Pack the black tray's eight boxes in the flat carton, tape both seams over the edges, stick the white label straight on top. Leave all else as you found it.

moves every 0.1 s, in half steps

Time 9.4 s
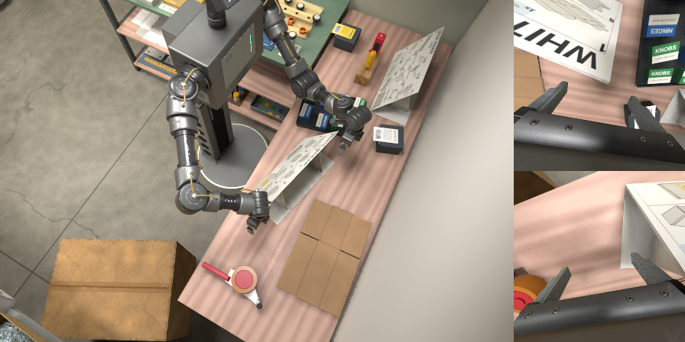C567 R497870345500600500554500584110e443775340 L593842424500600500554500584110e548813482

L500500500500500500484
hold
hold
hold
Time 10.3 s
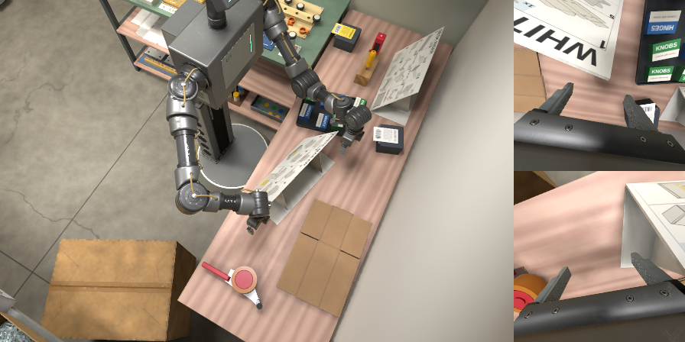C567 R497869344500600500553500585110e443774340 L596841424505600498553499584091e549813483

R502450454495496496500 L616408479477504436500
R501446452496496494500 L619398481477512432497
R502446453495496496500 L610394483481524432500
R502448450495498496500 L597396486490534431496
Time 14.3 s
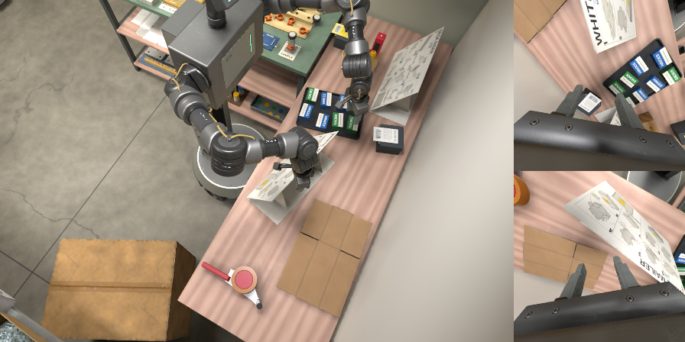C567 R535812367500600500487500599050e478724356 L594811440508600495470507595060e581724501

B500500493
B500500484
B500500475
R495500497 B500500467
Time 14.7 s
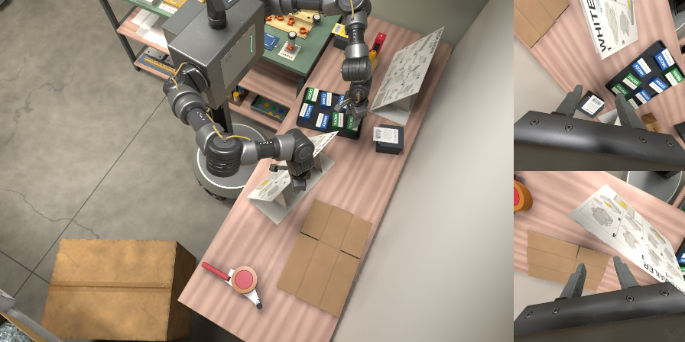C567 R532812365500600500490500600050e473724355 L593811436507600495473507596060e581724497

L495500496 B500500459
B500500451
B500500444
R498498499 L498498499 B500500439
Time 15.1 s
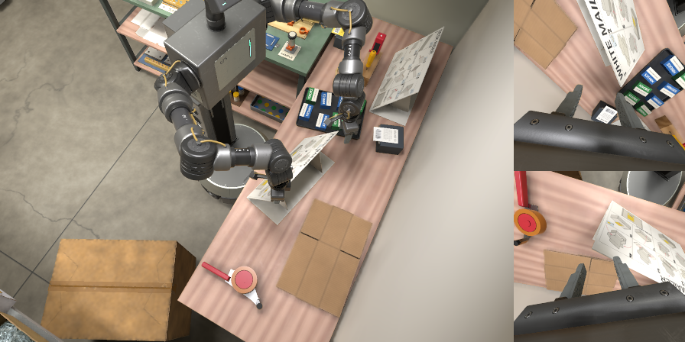C567 R512812355500600500505500600050e453724354 L582811416507600494487507599060e580724479

B500500433
B500500428
R497500501 B500500422
L498500499 B500500419
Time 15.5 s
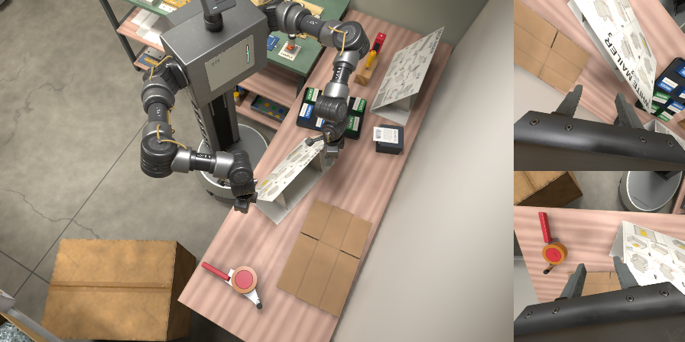C567 R482812346500600500525500597050e424724357 L563811391505600492507507599060e573724454

R497500501 B500500415
B500500414
B500500413
L499498502 B500500412
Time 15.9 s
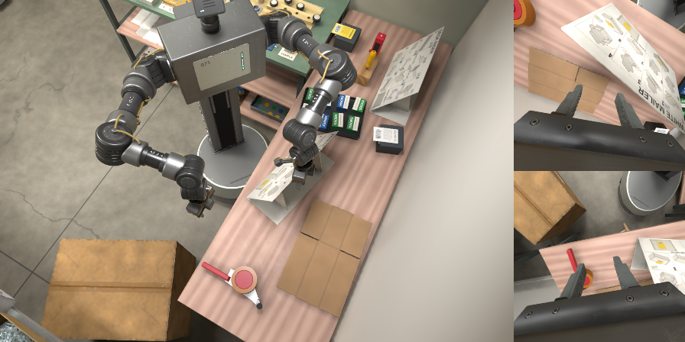C567 R444812343500600500547500588050e390724368 L534811367503600492531507595060e559724425

B500500412
B500500412
B500500416
B500500419
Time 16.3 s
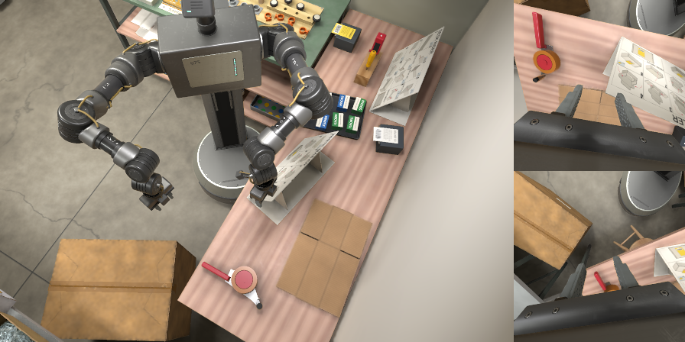C567 R406812350500600500568500574050e360724387 L499811351501600491554507584060e538724401

B500500423
B500500428
B500500432
L502500501 B500500438
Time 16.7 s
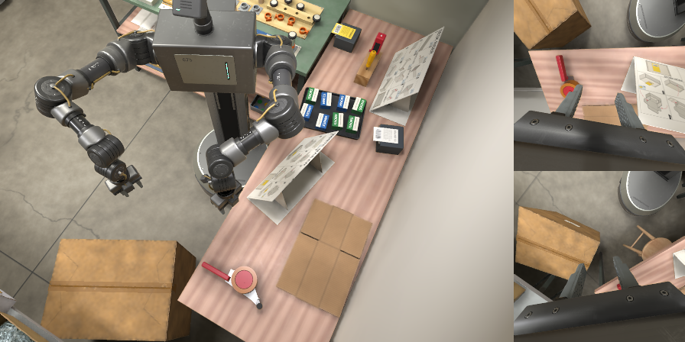C567 R379812361500600500580500560050e339724409 L471811345499600491568507573060e516724385

B500500444
L502500501 B500500452
R503500499 L504500500 B500500459
B500500467
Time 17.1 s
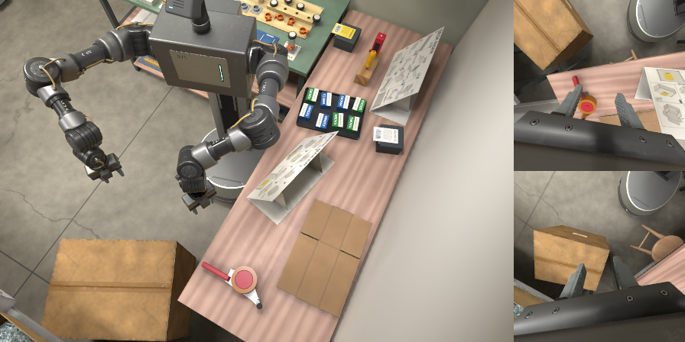C567 R357812375500600500589500545050e328724426 L445811344498600491580507560060e499724377

L504500500 B500500476
R504498497 B500500484
R505498498 L504500500 B500500493
hold
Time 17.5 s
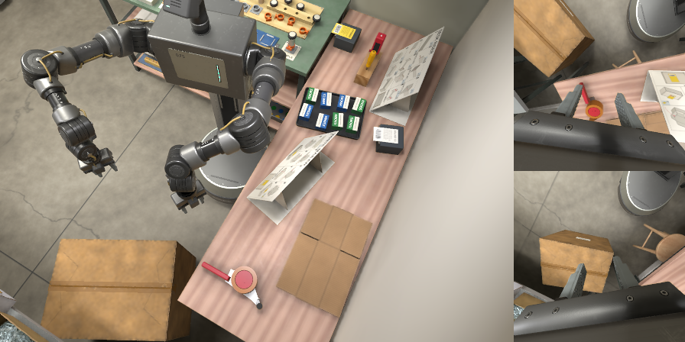C567 R351812380500600500591500540050e324724432 L437811345498600491583507556060e493724375

hold
hold
hold
hold
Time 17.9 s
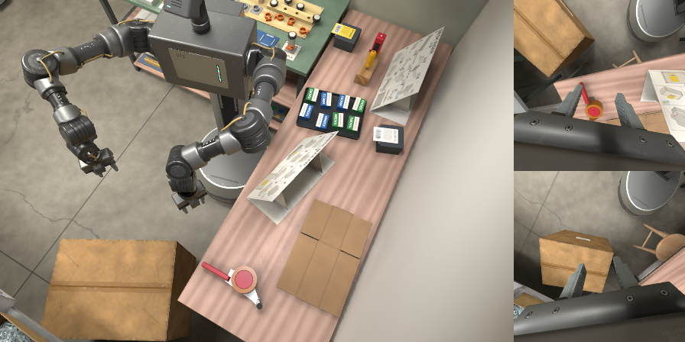C567 R352812380500600500591500541050e325724432 L438811344497600491583507556060e494724375

hold
B500500494
B500500483
B500500467
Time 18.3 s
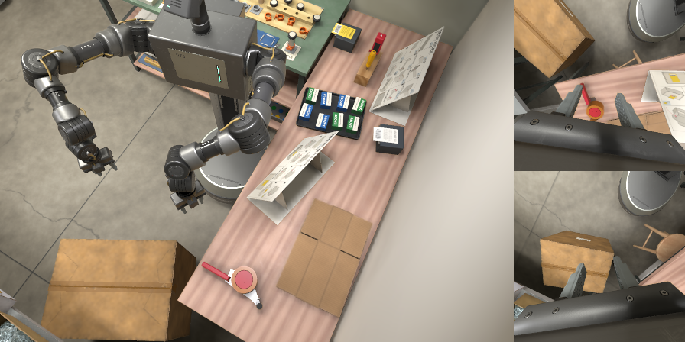C567 R350812382500600500592500539050e324724434 L436811345497600491584507554060e491724374

R496500505 L495498502 B500500453
L492498503 B500500441
R494500504 B500500431
R496500503 L496500503 B500500425
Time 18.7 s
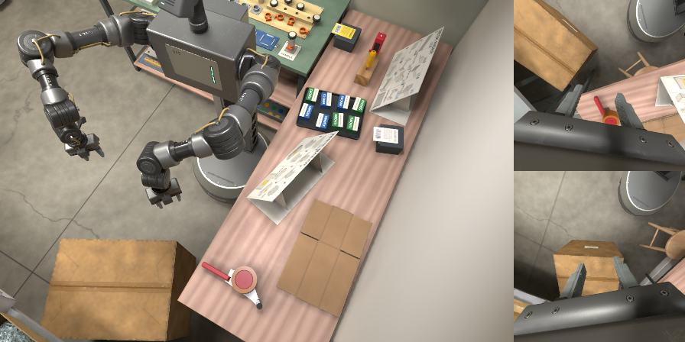C567 R335812396500600500596500527050e315724455 L415811348496600492590507543060e471724370

B500500422
B500500423
B500500426
B500500432
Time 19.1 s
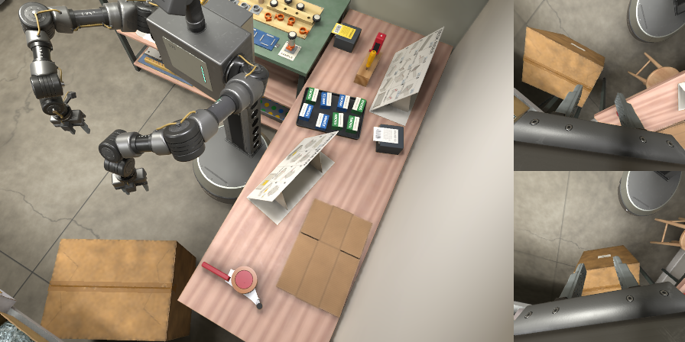C567 R314812428500600500600500502050e309724487 L380811362494600493598507520060e443724369

B500500440
B500500451
R504498497 B500500464
L504500497 B500500480
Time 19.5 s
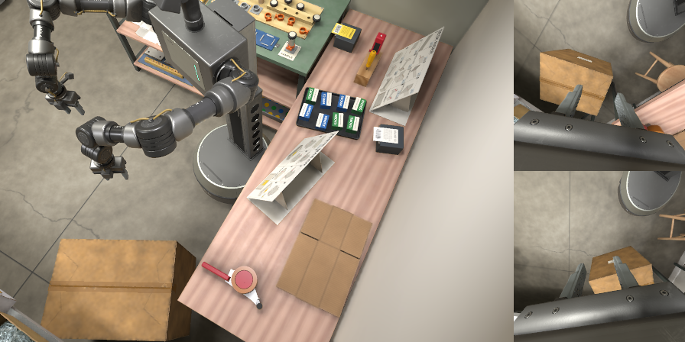C567 R305812450500600499599500487050e309724508 L360811375493600494600507505060e424724371

R503498495 L504500495 B502500496
L507500494 B508500510
R503500495 B517500522
R502502492 L501502494 B528501535
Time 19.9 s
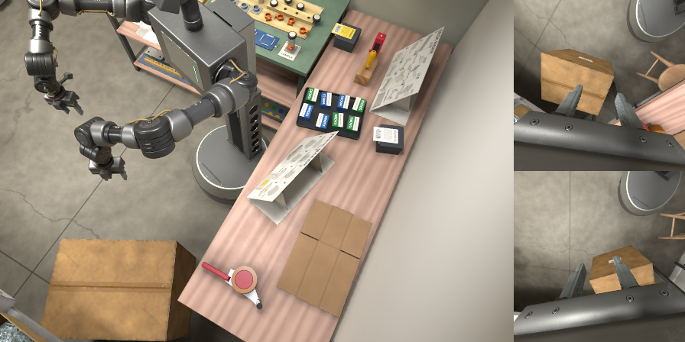C567 R305812445500600499599500489050e307724503 L361811371493600493600507507060e424724368

R498504490 B538502547
B546502557
L500504491 B553503564
B558504571
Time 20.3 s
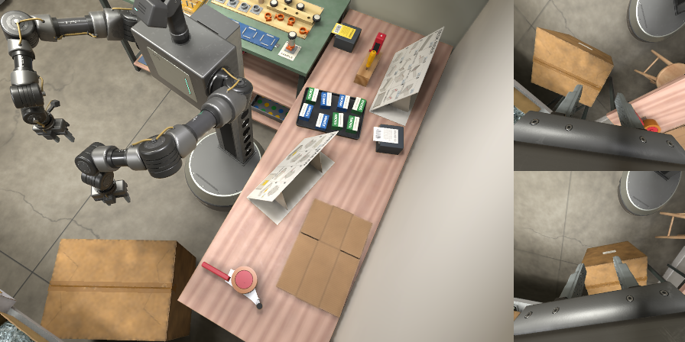C567 R302812415500600499600500502050e296724468 L367811349494600493598507519060e432724353

R504498497 L505500498 B563504578
B566505579
B567505581
B567505582
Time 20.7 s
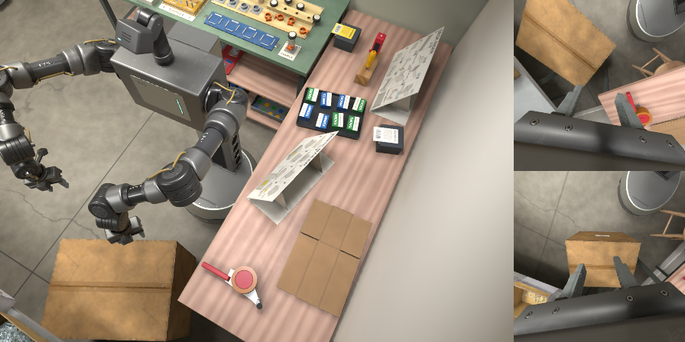C567 R308812357500600500596500527050e289724412 L388811310496600492590507544060e448724331

B564505577
R504498502 L504498502 B560505574
B555504568
B549503558
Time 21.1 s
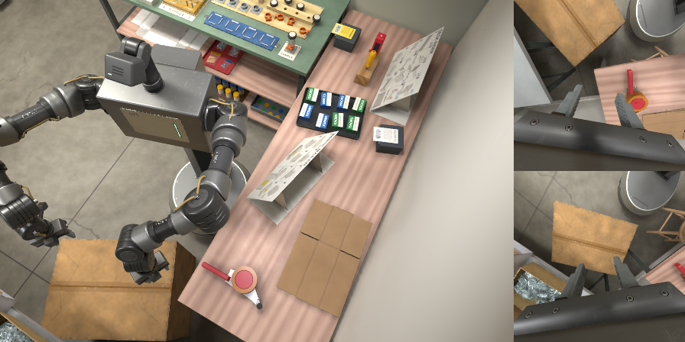C567 R325813310500600500588500547050e295724360 L414812281498600491578507562060e467724316

B542503549
L496498503 B533502539
R497498507 B524501528
B514501515
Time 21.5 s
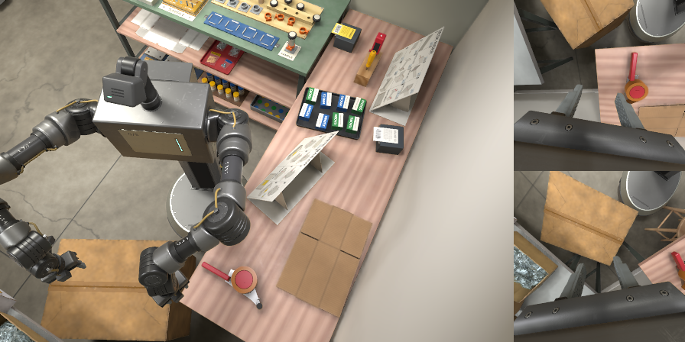C567 R338813287500600500582500557050e302724332 L429812268499600491571507570060e479724308

R494496508 L494496508 B505501509
B500501512
B499501523
R504498502 L504498500 B499501538
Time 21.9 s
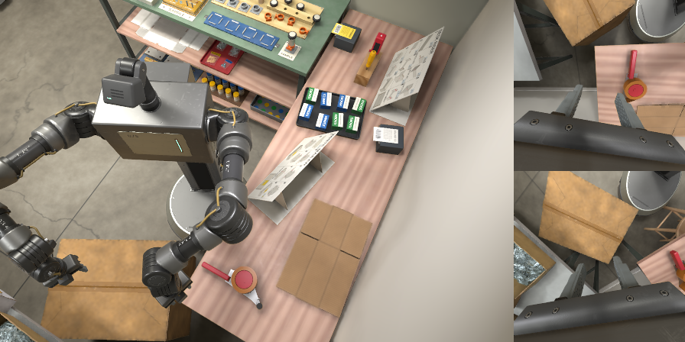C567 R341812283500600500581500559050e305724327 L432811267499600491569507572060e482724309

L511502496 B500501550
R509502495 B500501560
R507500499 B500501566
L501498503 B500501572
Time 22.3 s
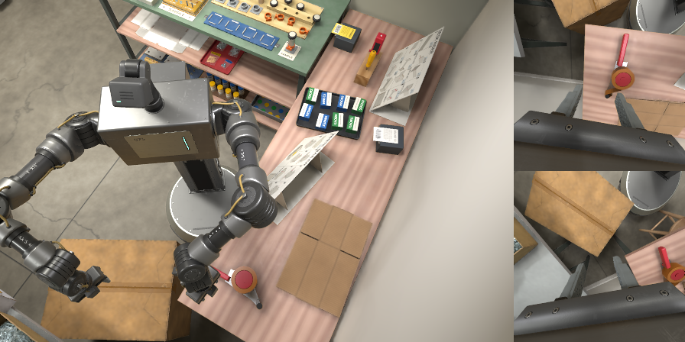C567 R362812273500600500571500570050e321724310 L456812271501600491557507582060e499724321

B500501578
B499501581
R503500499 B499501582
B499501580
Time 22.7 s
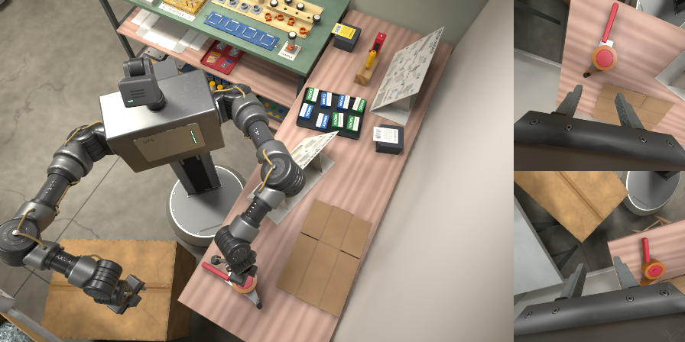C567 R400812265500600500551500586050e348724292 L491811286503600491535507593060e519724343

B500501578
B500501571
B499501563
B499501553
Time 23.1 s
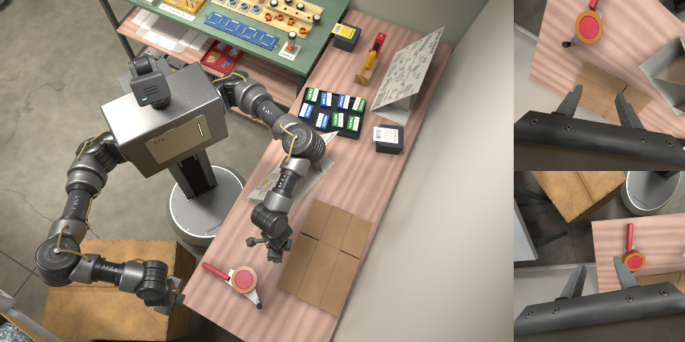C567 R433812266500600500533500595050e376724281 L517811305504600492515507599060e532724366

R496500500 B499501545
B500501533
R496500498 L496500498 B499501519
hold
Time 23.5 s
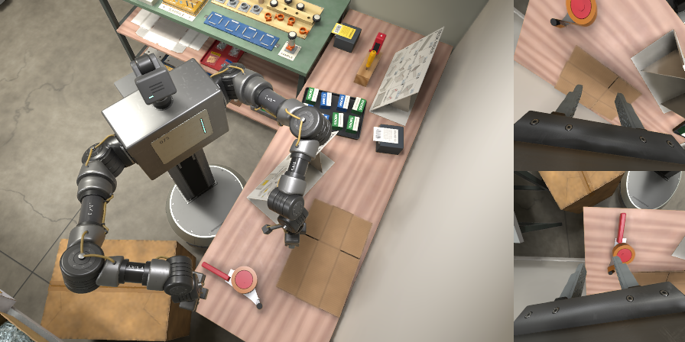C567 R447812268500600500523500597050e390724278 L528811315505600492506507600060e537724378

R493500497
L495498497
hold
hold
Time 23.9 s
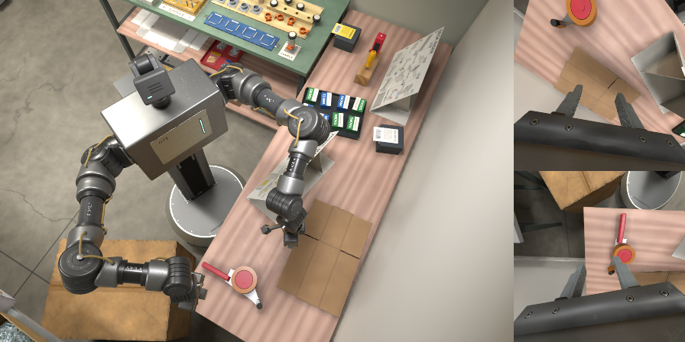C567 R447812268500600500523500597050e389724278 L527811315506600493505507600060e537724378

hold
hold
hold
R552514502501510483500 L493514492493482497500 B500500500
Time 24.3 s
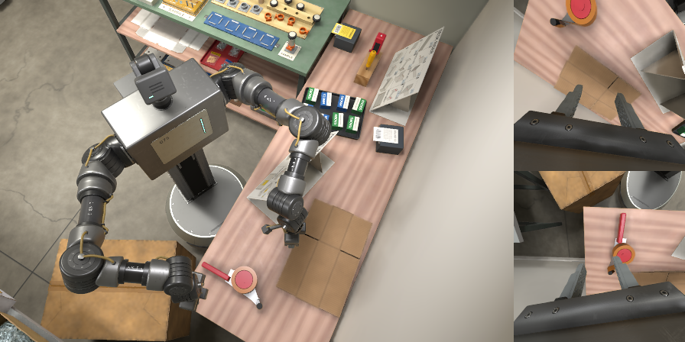C567 R447812268500600500523500597050e389724278 L527811316505600493505507600060e537724378

R608528506501520465500 L489528486486464496500
R646538509503526455500 L487540481480452495500
R651538507503528457486e541562493 L491538478478450494497
R651536507504528458500e547560498 L489540477478450494500
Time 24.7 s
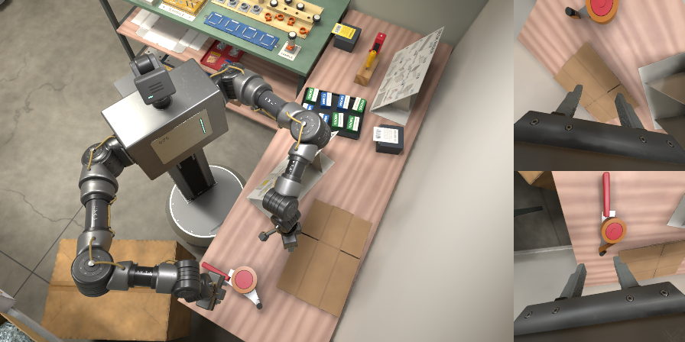C567 R470818269523597499535492593050e394733276 L525817312512598484479518596059e538729377

R647534507504528460460 L488536479477452493467
R645534506505526461460 L487536481476454495500
R645534506504524462468 L490536480473454496500
R648534506505522465500 L492538479472456498500
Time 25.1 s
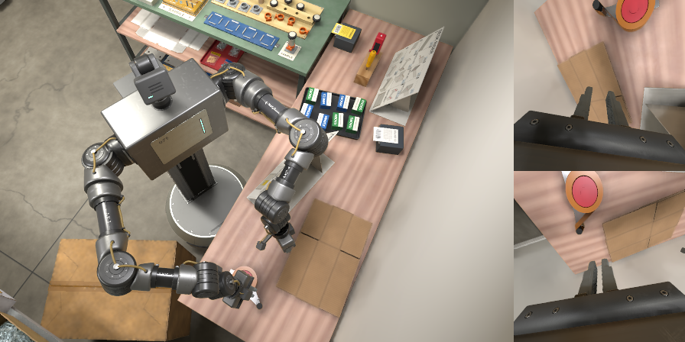C567 R493824270543590497546481587010e406746277 L523823309520595476455531584026e537736374

R648532506505522465500e577570530 L492540479472456498500
R648532506505520465500e580570538 L491538481470458499500e491526487
R645530506505518465500e582574547 L489540481469458501500e489542481
R645528506508516464500e587582559 L487538481468458503500
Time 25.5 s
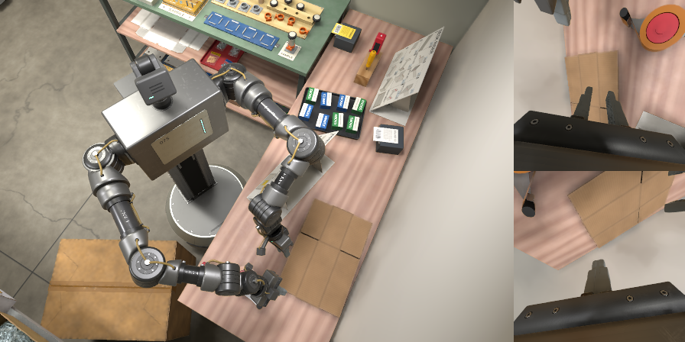C567 R524831270563577493552465578000e421759284 L522832304530588464433547557026e535742371

R633528508507514466500e586578567 L486540482469462505500
R592520506e560554555 L493526488479474503500
R543508503501504489500e531526528
L500500500
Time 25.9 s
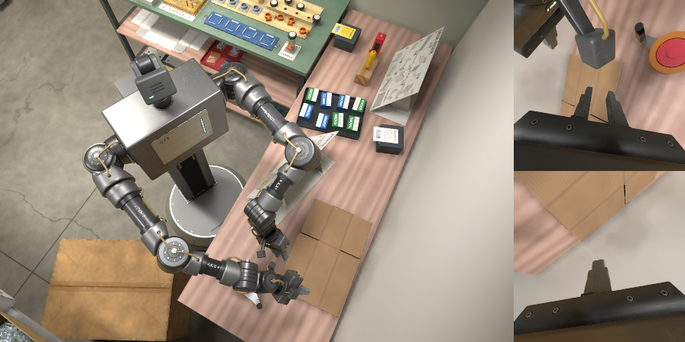C567 R543835271573568491551455574000e433769294 L520837302535583457422551537026e534750369

R497498501
hold
hold
hold
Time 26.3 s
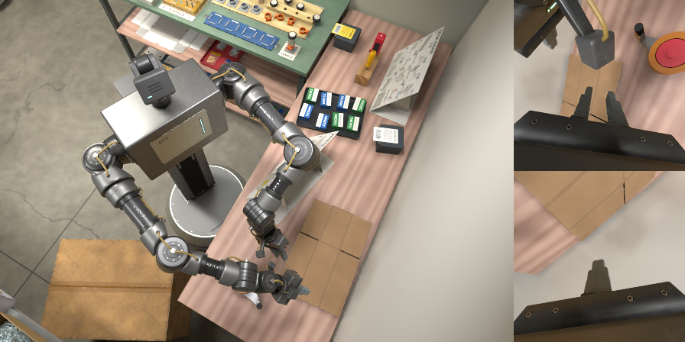C567 R542834271574567491551455574000e433770294 L519837302535583457423552537026e534750369

R504502502 L504500502
hold
hold
hold
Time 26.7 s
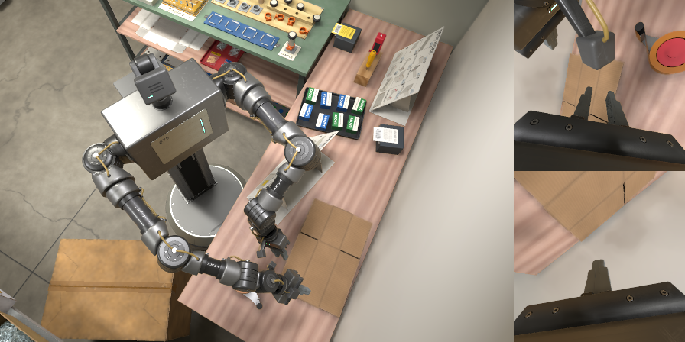C567 R543835271573567491550455574000e434770294 L520837302535583457423552537026e534750369

hold
R500502500 L500504500
R500512500e500512500 L500512500e500514500
R500526500e500528500 L500526500e500528500
R500542500e500542500 L500542500e502542501
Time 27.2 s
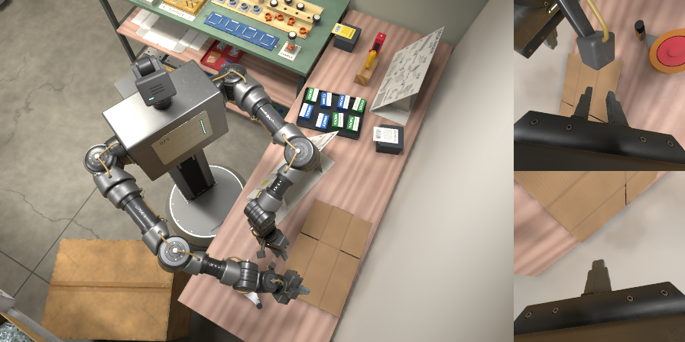C567 R543838271573567491550455574000e434772294 L520840302535583458423552537026e534752369

R501554498e499552502 L501554498e500552500
R500562500e501558503 L500562500e500558500
R500558500e501556503 L500558500e500554500
R500550500e500550500 L499550502e500550500
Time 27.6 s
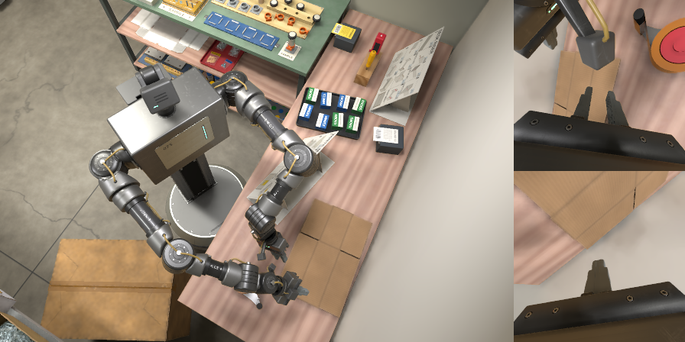C567 R543849271573567491551455574000e434783294 L520852302535583458423552537026e534762369

R500544500e498546499 L500544500e500546500
R499548502e498550499 L497548501e500550500
R500548500e498548499 L500548500e500550500
R500552500e500552500 L500552500e500552500
